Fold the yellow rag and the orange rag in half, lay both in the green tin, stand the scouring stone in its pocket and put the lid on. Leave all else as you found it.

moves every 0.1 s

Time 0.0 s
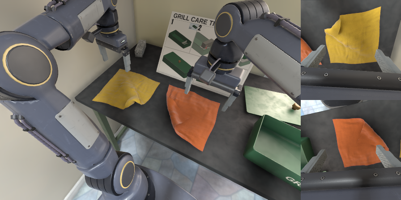C550 R542587325500600500417500556110e569535252 L465589372500600500417500556110e447534296 E535550

R500499499500500500460 L500499499500500500460
R500502501500496500460 L503501500500496500460
R501506504500491500460 L507505501500490500460
R501509507500486500500 L511508502500485500460
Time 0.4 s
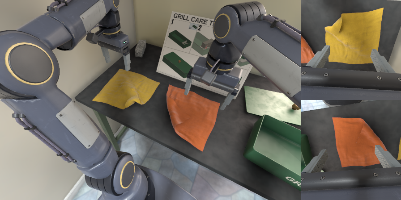C550 R542589327500600500413500549098e569535253 L467591373500600500413500549084e448534297 E535550

R501510509500484500460 L512510503500483500463
R500511509501483500463 L513510503500482500500
R500512509501482500500 L513510504501481500500
R501512509500482500500 L513510503501481500500
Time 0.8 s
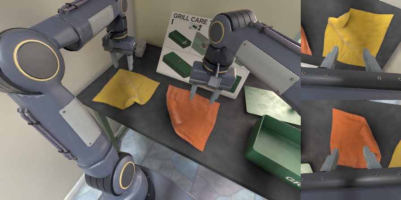C550 R542594331500600500404500526054e570537257 L472595375500600500403500525054e449534300 E535550

R500511510500483500500 L513510504500482500500
R500511510500483500500 L513510504500482500500
R501511510500482500500 L513510504500481500500
R501511509500482500500 L513510503500481500500
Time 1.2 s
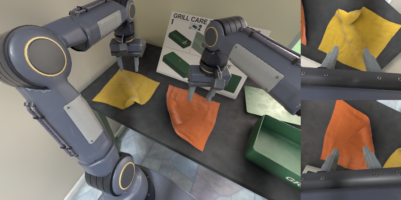C550 R542598335500600499400500502054e570540262 L477600377500600500400500499054e450535303 E535550

R500511509501483500500 L513510503500481500500
R500512510501483500500 L513510503501481500500
R501511510500483500500 L512510503501482500500
R500511510500482500500 L513510503500482500500
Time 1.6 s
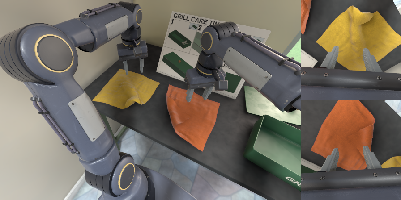C550 R542603340500600500403500477054e571543266 L483604379500600500404500472054e452535307 E535550

R501511509500482500500 L513511504500481500500
R501511510500483500500 L513510503500481500500
R501511510500483500500 L512509503501482500500
R500512510501482500500 L513510503500482500500
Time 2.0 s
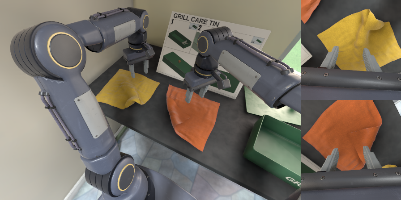C550 R543608344500600499411500454054e571546271 L488609381499600500414500448054e455536310 E535550

R501512510501482500500 L513511503500481500500
R500511509500483500500 L513511503500481500500
R501511509500483500500 L512510503501482500500
R501511510500483500500 L512510503501482500500
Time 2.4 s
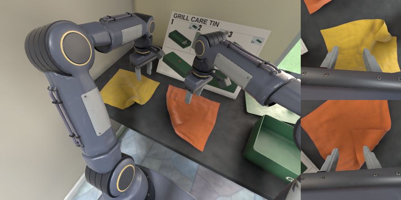C550 R543613349500600500426500433054e572550276 L493614383499600500431500427054e458537314 E535550

R501511510500483500500 L513509503500481499500
R500510509500483500500 L512509503500482499500
R500509508501485501500 L511508503500484500500
R501506505501490500500 L507505501501490500500
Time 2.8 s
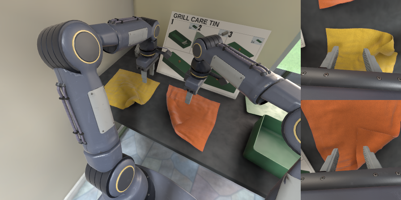C550 R543618353500600500442500418054e572554280 L497618384500600499451499413054e461538317 E535550

R501502502 L504502500500495500500
R500500499500499500500
hold
hold
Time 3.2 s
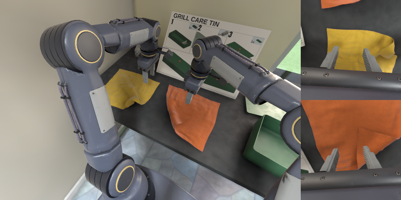C550 R543618353500600500444500417054e572554281 L498618384500600499453499412054e461539318 E535550

hold
hold
R500498498 L500498497
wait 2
R500499498
hold
B500501501
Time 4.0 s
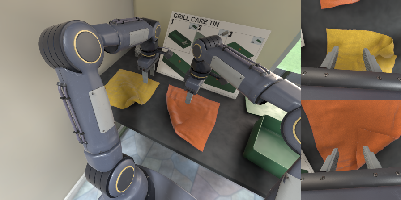C550 R543618353500600500444500417054e572554280 L498618384500600499453499412054e461538318 E535550

B503509504
B508522509
B514537514
B518548519
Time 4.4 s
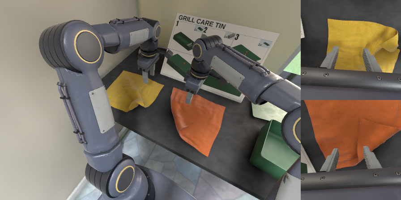C550 R543618353500600500444500417054e572554281 L498618384500600500453500412054e461539319 E535550

B521556523
B521556523
B520554522
L501498498 B517547519
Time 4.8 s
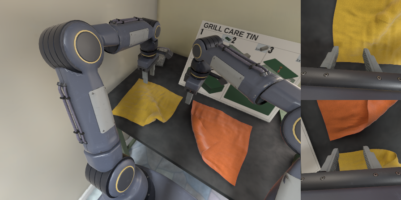C550 R543618353500600500444500417054e572554280 L498618384500600499453499412054e461538318 E535550

B513535515
B508521509
hold
hold
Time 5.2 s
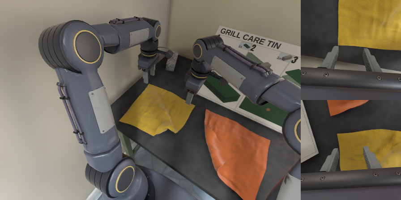C550 R543618352500600500444500417054e573554279 L498618383500600499453499412054e462538317 E535550

hold
hold
hold
hold
